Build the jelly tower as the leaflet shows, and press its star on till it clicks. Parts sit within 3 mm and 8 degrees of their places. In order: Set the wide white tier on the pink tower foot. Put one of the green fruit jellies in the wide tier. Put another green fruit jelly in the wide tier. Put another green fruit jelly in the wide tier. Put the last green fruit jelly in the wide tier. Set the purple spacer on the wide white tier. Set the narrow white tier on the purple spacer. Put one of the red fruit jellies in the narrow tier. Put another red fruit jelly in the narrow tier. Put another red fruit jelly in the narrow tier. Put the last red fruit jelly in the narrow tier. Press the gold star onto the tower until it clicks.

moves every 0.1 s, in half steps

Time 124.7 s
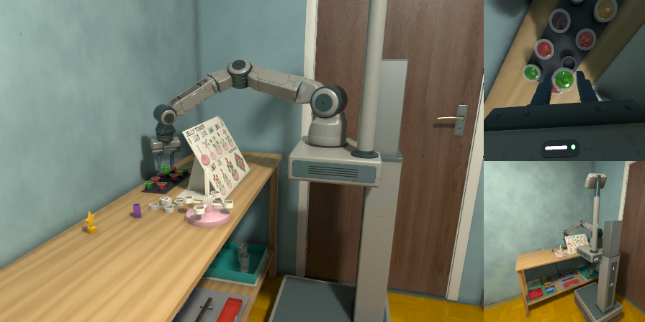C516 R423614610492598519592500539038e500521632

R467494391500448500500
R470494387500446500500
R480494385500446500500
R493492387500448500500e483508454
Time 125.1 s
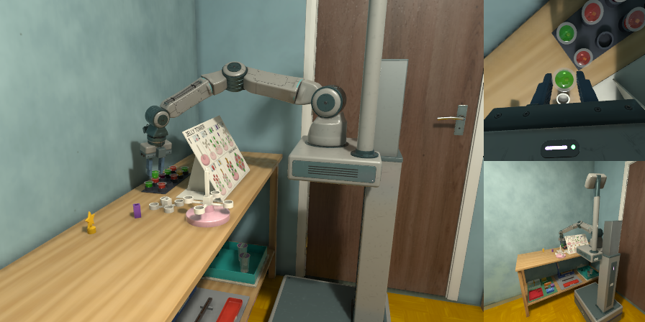C516 R417612586486598515569499572038e495523620

R519492390500448500500e493496469
R542492396498448501500e499484484
R567492411498446501500e507472500
R586490426500448500500e513468513
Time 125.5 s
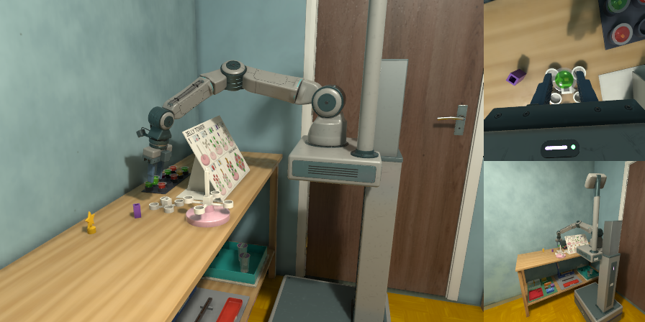C516 R424611565481598508538500592038e494521616

R599492439500448500500
R603492446499448498500
R604494452499448498500e516468518
R600494452499450498500e513478518
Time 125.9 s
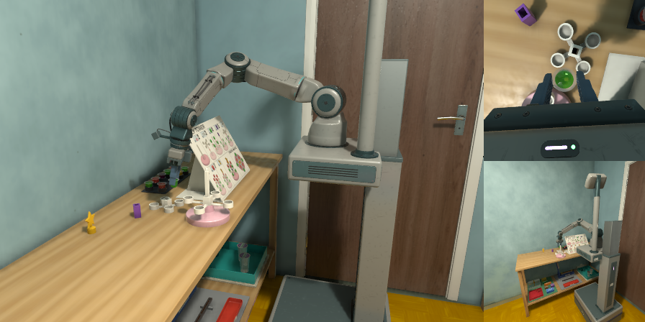C516 R444609553479598501502499600038e497513619

R583494460499458498500
R562496471499470498500
R534498483499484498500
R513500494
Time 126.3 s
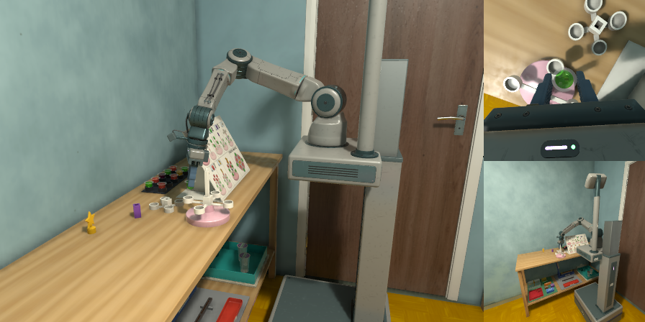C516 R457608547480598496479499598038e499510620

R502500499500498500500
hold
hold
R494510490
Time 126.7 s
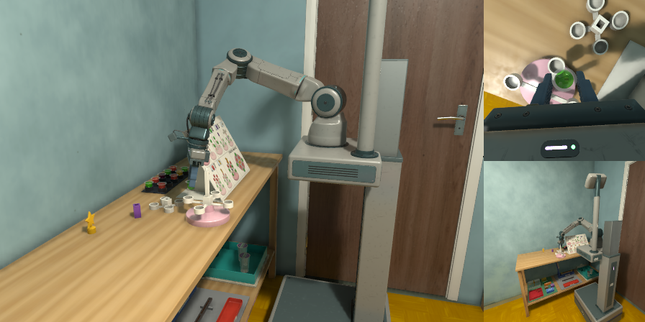C516 R457609546480598496478499598038e499510620

R487522480
R488532477
R491534482
R497532492
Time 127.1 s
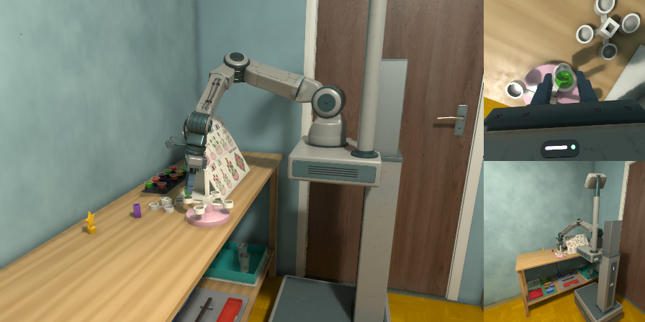C516 R455614542480598496478499598038e496514616

R498530497
R500520500
Re497512502
hold
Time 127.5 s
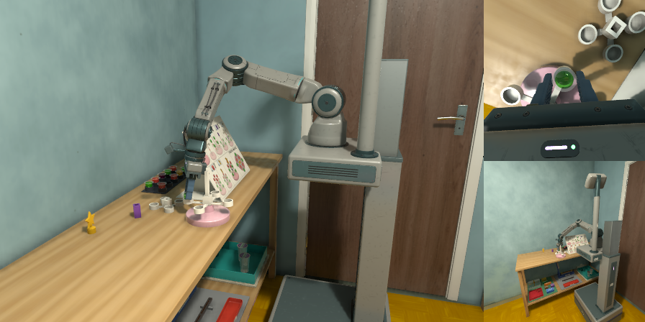C516 R455618542480598496478499598038e495517615

hold
hold
R501502502501500497514
hold
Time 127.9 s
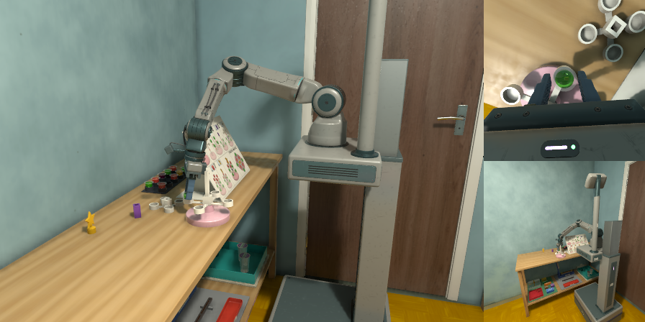C516 R455618542481598496478499598052e495518615

hold
hold
R500498500
hold
hold
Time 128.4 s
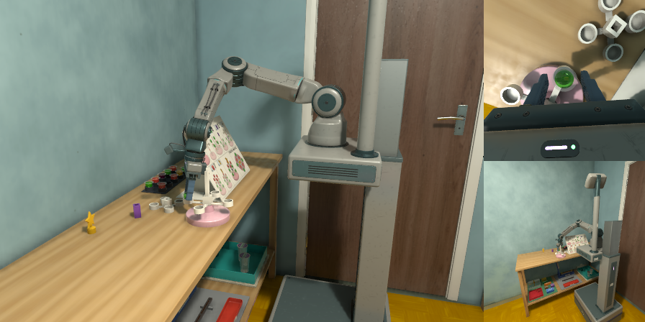C516 R455618542481598496478499598052e495518615

R500476500501502502500
R500452500499504503500
R500446500499510503500
R495460503499516503500
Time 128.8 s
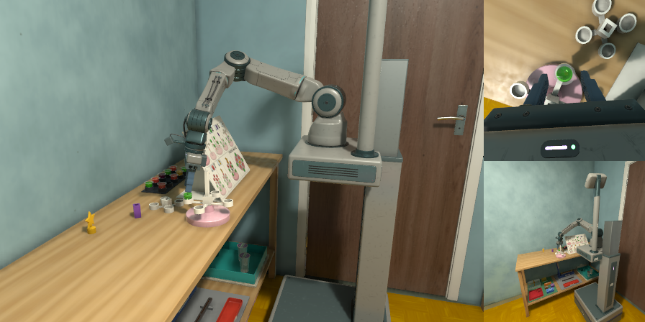C516 R455610542479598497483499599052e497513615

R471474513499526503500e506488501
R444480528500536504500e501498502
R418490546500546507500e496508498
R402500554501552509500e492514491
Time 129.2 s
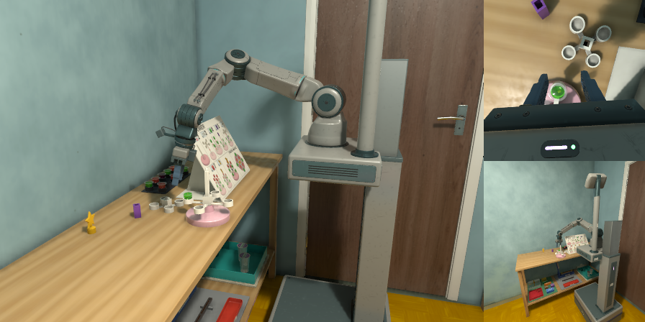C516 R443607549475597503510500599052e497511615

R395506558501556509500e487524482
R392504558504556510500e484528475
R395504563504556510500e483530468
R400504567506556510500e482538467
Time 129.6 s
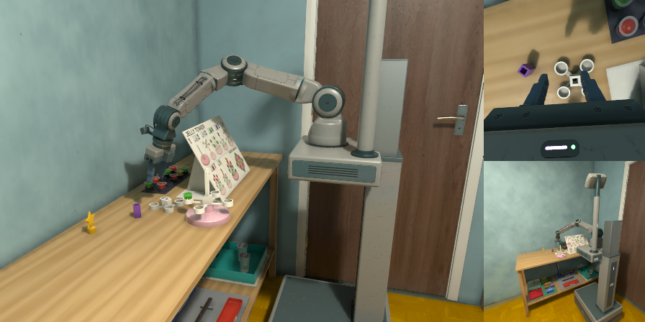C516 R424608559473595513543500590052e494517611

R408504576506556510500
R420504583505554508500
R437502588504544507500
R455502591506534506500
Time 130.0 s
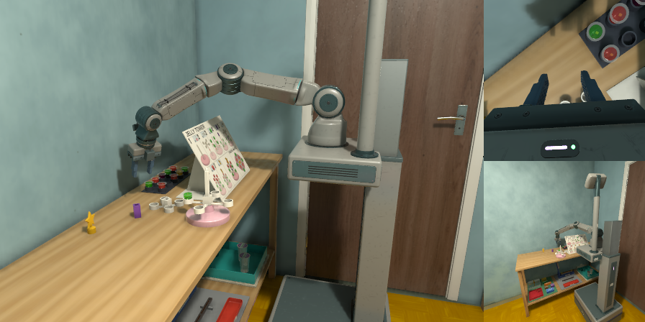C516 R407608578476593527575500566052e491524606

R471504598504520502500
R483504609e509510553
R498504619e519498576
R514504618e525488581
